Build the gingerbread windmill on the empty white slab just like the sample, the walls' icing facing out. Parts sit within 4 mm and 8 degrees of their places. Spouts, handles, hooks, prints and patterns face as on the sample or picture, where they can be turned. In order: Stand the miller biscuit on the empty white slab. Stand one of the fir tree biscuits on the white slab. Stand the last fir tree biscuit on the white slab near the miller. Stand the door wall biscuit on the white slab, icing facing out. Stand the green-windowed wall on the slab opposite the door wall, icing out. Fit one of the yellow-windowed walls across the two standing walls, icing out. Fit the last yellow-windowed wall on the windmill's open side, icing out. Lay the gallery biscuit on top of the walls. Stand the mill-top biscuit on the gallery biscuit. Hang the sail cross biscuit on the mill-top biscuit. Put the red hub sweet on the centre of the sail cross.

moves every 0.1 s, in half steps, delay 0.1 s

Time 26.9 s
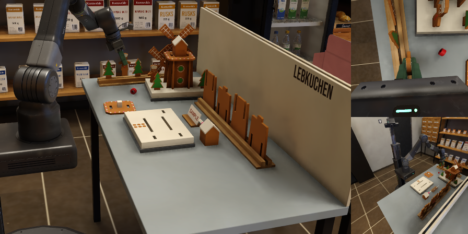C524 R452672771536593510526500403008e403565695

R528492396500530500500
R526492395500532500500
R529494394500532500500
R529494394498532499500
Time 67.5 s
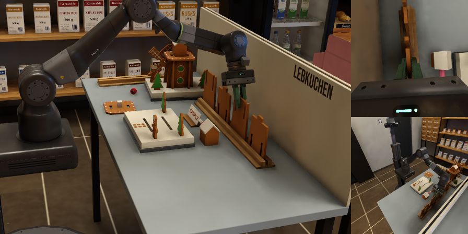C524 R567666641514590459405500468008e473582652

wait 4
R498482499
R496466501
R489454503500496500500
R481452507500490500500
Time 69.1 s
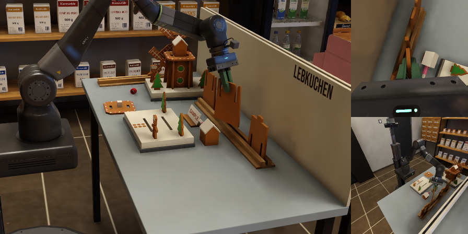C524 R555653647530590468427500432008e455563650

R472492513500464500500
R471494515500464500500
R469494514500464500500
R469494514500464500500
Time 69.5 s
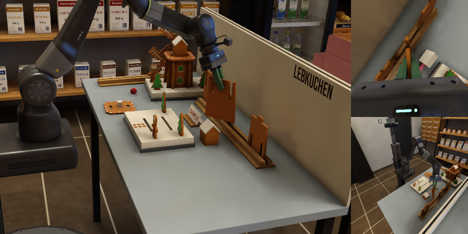C524 R549652650538590478449500414008e447557647

R469494514500464500500
R469494514500464500500
R468492512500462500500
R468494510502462501500
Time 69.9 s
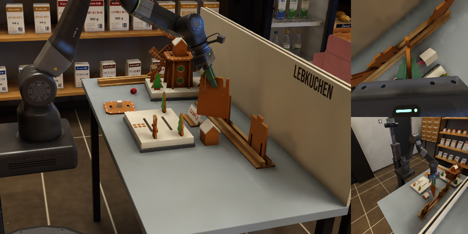C524 R543651654543590489475500403008e440552645

R468494510502464501500
R466494510500464500500
R465494507498464499500
R467494506500466500500
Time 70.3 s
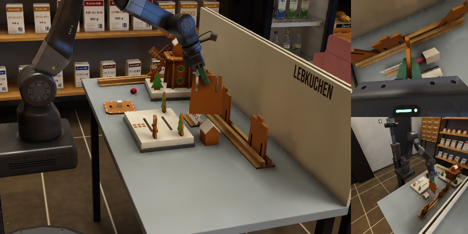C524 R536651656544590502504500400008e433548642

R468494504500466500500
R468494504500466500500
R468494504500466500500
R467494501499466502500
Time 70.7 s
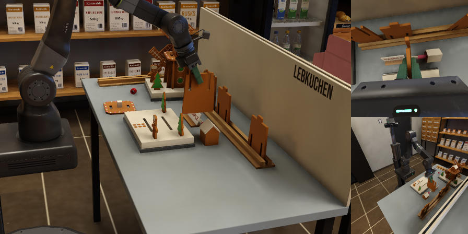C524 R528649658542590515533500406008e427545638

R467494499499468502500
R467494499500468500500
R467494499500466500500
R466494497500464500500
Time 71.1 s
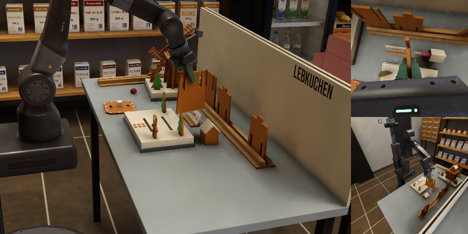C524 R522649658537590523553500415008e424544636

R464494494500464500500
R464494494500464500500
R465494493500462500500
R465494491500462500500
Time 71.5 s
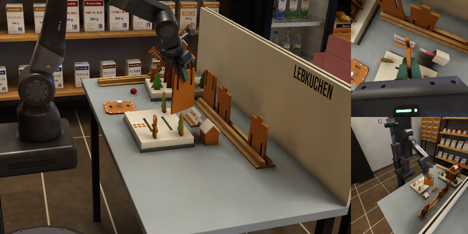C524 R514648657528590534576500435008e420542632

R465496491500464500500
R465496491498464499500
R464494488498462499500
R464494488500462500500
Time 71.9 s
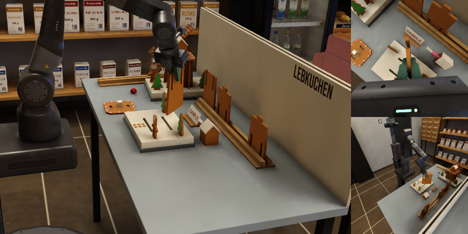C524 R506647655518590540591500460008e418542630

R466496487500464500500
R466496487500464500500
R464496488500464500500
R464498486500464500500
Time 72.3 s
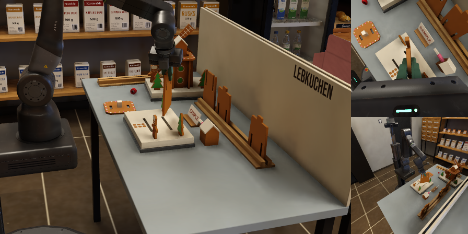C524 R500646653508590543599500483008e417542629

R464500486500464500500
R464500486499464502500
R460502485499464502500
R459506483500466500500
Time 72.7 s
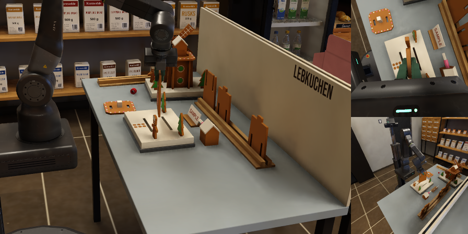C524 R492646650495590544599500511008e417542628

R463518484500476500500
R470530488500486500500
R483530493
R495522497500498500500
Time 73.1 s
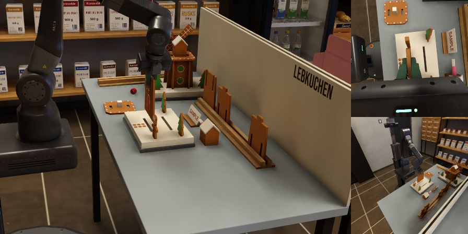C524 R484650646487590542595500530008e417542628

R498510499
hold
hold
R498506501496500499500
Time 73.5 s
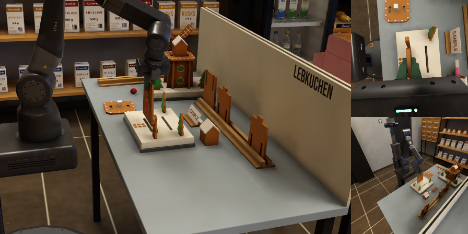C524 R483653646486590542595500531008e419542628

R499516504494500498500
R499518504495500497500
R498516501495500497500
R496512501
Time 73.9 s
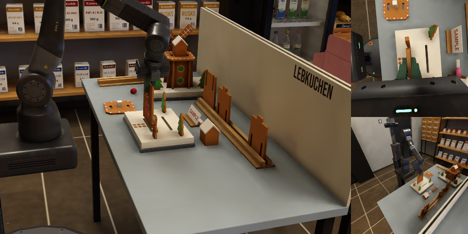C524 R484656647487591539595500531008e419542629

R498510501
R497506505
R495504509
R497504505502500501500
